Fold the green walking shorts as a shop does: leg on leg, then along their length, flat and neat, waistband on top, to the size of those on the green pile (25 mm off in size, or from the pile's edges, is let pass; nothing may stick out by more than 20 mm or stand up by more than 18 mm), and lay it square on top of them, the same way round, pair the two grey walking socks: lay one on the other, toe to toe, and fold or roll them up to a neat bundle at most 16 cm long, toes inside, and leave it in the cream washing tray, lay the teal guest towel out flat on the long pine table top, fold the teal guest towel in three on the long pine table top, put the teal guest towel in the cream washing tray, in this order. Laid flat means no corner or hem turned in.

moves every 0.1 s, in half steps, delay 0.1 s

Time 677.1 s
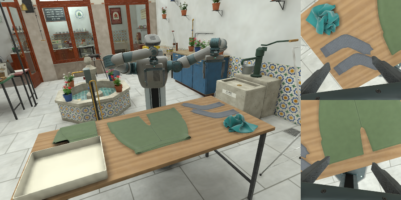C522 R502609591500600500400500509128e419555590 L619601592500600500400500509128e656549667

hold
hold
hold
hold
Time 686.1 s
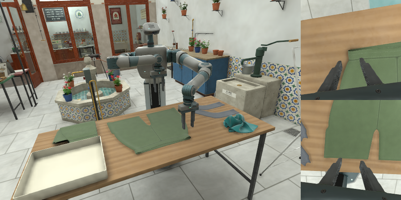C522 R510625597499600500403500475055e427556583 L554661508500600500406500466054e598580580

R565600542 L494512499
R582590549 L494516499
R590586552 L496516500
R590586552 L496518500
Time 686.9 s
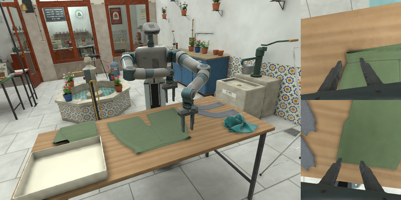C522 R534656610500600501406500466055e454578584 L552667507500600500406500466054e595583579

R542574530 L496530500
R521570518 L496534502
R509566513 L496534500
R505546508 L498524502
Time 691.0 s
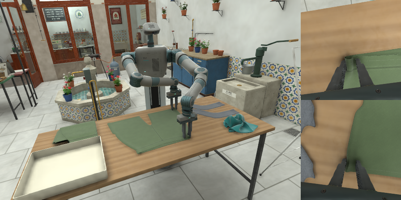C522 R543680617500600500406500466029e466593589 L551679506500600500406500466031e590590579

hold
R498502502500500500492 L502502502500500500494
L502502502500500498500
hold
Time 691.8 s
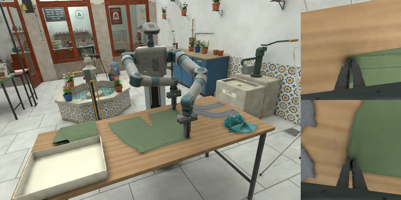C522 R543679617500600500406500466009e466593589 L551679506500600500406500466009e590590579

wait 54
R490478499 L498492502
R480456496 L496480502
R473434492500500500495 L492472499
R469424491 L488464499
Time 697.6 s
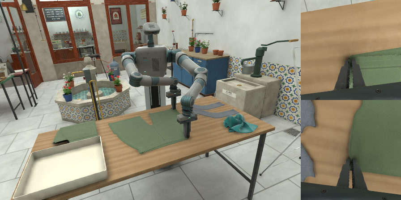C522 R542677616500600500406500466008e464592588 L551679506500600500406500466007e590590579

R465418489 L484458497
R461416487 L480456496
R457414486 L476454494
R455412486 L476454494
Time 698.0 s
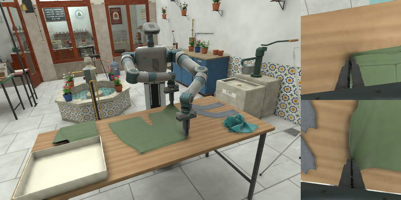C522 R537665614501600499406500466003e459584585 L549673505500600500406500466006e590587578

R455412484 L474452494
R453412484 L474452494
R451416484 L472452494
R447420483 L472454494e471472487
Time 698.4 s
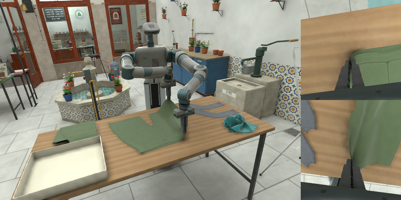C522 R530651611501600500406501466003e451574583 L546666504500600500406500466006e588584577

R445424483 L471454491e467472487
R445424483 L471456491e463478487
R445424481 L469454491e465482491
R445426483 L468456493e459484486
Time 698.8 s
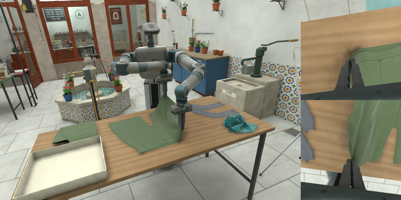C522 R522639608501600500406501466003e442566582 L541659502500600500406500466006e584579575

R445434483500504502500 L468458493500504500500
R447442483500508502500 L469462491500506500500
R447448483500510502500 L467464491500510500500
R449450485502510500500 L465466491498510500500
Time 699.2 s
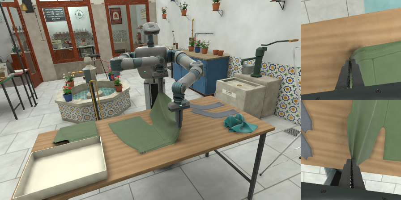C522 R514628605500600499405500467003e433558582 L537653500500600500406500467006e580576574

R449450485500510500500 L467466491498510500500
R451454488500510500500 L468468493498510500500
R465466491 L478476496
R478480496
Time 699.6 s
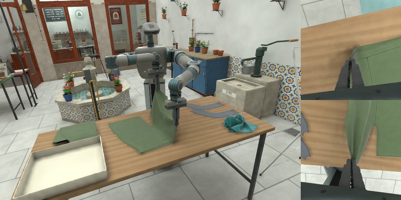C522 R506621602501600500404500473003e424554584 L531648498500600500404500472006e574574573

R492492499502502502500
hold
R500498502
hold
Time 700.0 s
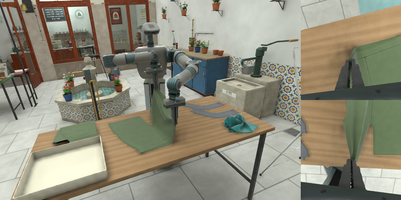C522 R503618601500600500403500474003e421552584 L530647498500600500403500474006e573573572

hold
hold
R498498504 L500498504
hold
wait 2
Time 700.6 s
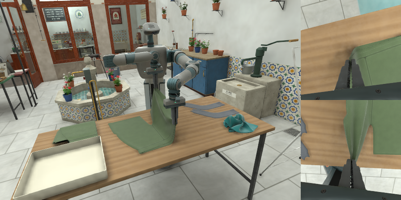C522 R503618601500600500403500475003e421552584 L530647498500600500403500474006e573573572

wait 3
B501498501
B503490504
B507478508
B511466513
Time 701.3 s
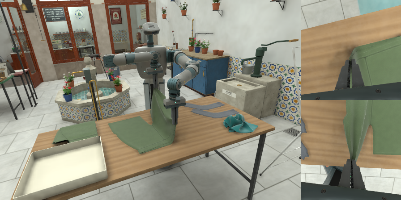C522 R502618601499600500404499474003e420552583 L530647498499600500404499473006e572573572

B515456516
R492498501500500498500 B517447520
B520441522
B521437524
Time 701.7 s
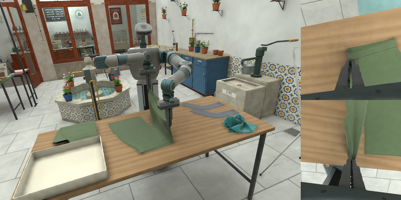C522 R487618596500600500405500469003e407552576 L519647495500600500405500469006e560573571

R502498504 B521437524
B520439524
B519443521
B517449519
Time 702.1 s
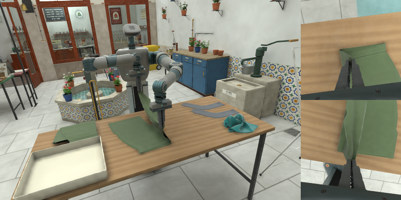C522 R467618589500600500407500463003e390552563 L507647490500600500407500462006e543573569

B514458516
B510469512
B506481507
hold
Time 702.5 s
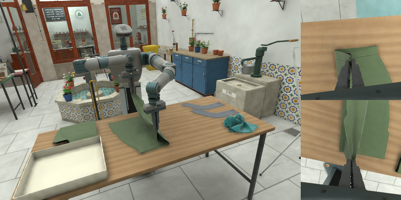C522 R455619584500600500409501459003e378552554 L499647486500600500409500458006e530573567

hold
hold
hold
hold
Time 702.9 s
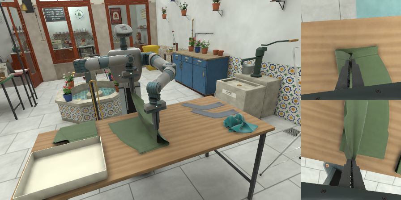C522 R456618584500600500409500458003e377552553 L500647487500600500409500458006e529573567

hold
hold
hold
hold
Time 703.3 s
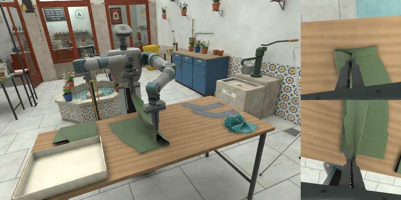C522 R455618584500600500409500459003e377552553 L499647486500600500409500458006e529573567

hold
hold
hold
hold
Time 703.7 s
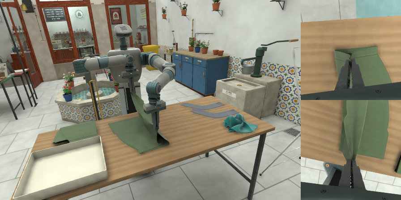C522 R455618584500600500409500459003e377552553 L499647486500600500409500458006e529573567

hold
hold
hold
hold
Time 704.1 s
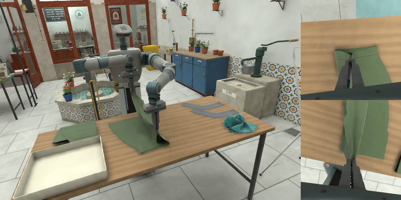C522 R455618584500600500409500459003e377552553 L499647486500600500409500458006e529573567

hold
hold
hold
hold
hold
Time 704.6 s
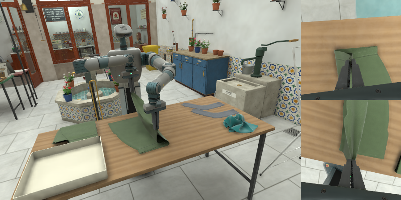C522 R455618584500600500409500459003e377552553 L499647486500600500409500458006e529573567

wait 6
R478516494 L488508499496500498500
R459534486500502500500 L480518494494502497500
R440550479 L471528489490502497500
R432554474 L469530487490502495500
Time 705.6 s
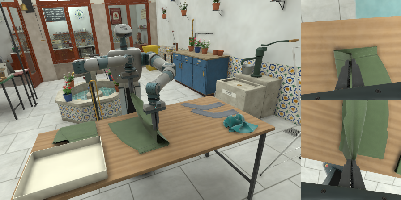C522 R454620583500600500409500459003e375554552 L498648486500600498409500458006e528574567

R432554474500502500500 L467530487488502495500
R434554476 L469530489488504495500
R434556476498502500500 L469530489488504497500
R436556476498502500500 L471530489490504497500
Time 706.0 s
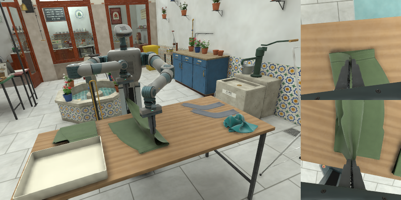C522 R443629578500600500408500460003e363561553 L493653483503600493409500459006e526577566

R438560476 L473530490490502497500
R444564479500502500500 L475530490492502497500
R447568481 L477530492492502497500
R449570481500502502500e442544517 L477530492492502497500
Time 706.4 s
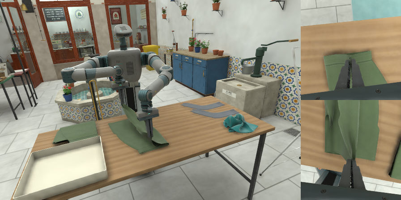C522 R434638575501600500408500461003e351568555 L490658482504599489408499461006e524580566

R449572481e444542519 L479530492
R450572479e444542521 L479530492494502497500
R449572481498502500500e446544523 L479532492494502497500
R453568482e452538522 L479530492492502497500
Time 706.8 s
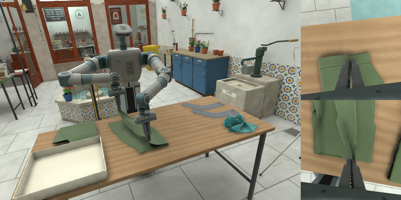C522 R425651571500600500408500462003e342575558 L486664480506599485408499462006e520582565

R467548487e464530517 L484520497
Re479518510
R494508499
hold
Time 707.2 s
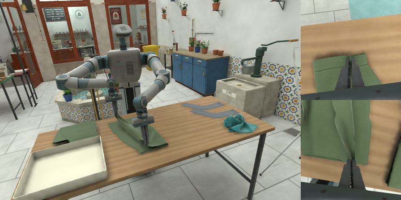C522 R419660568500600500407500462003e336580561 L483668478507598482407499463006e518585565

L502498502
hold
hold
hold
R502498502
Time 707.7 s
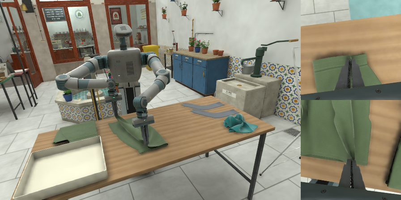C522 R419660568500600499407500462003e336581561 L483668478507598482407499463006e518585565

hold
R504498500
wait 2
R500498502
hold
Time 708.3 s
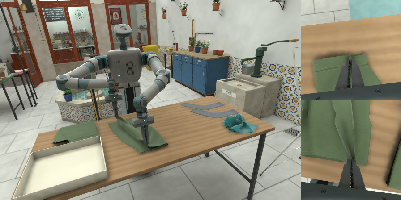C522 R419660568500600500407500462003e336581561 L483668478507598482407499463006e518585565

hold
R496506502505500490500 L498502504501500494500
R494512501508500481500 L496504504501498490500
R490520499510500473500 L492508503501498486500
R488522499511500469500 L490508503501498484500
R488522499511500469500 L492508503501498484500
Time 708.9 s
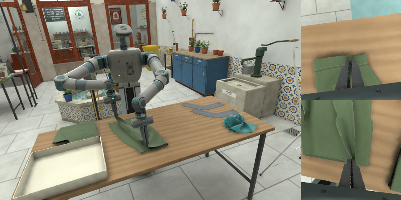C522 R419662568508600503408508462003e330583564 L482669478511598482407503462006e514585565

R488520499511500469500 L492508503501498484500
R488520499511500469500 L496508504502498482500
R490520499511500469500 L494508503502498482500
R488520499511502469500 L492506503502498482500
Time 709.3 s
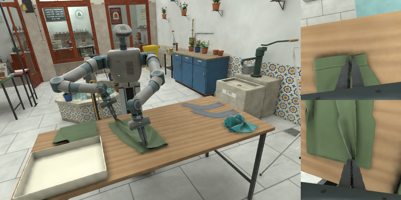C522 R417665568524597509411526463003e317588572 L481671478519597484409512461006e507586564

R490520501511502469500 L494506503501498484500
R490518499511500467500 L492508505501500484500
R490518499511500467500 L493508505499500484500
R488518499511500469500 L493508505499500484500
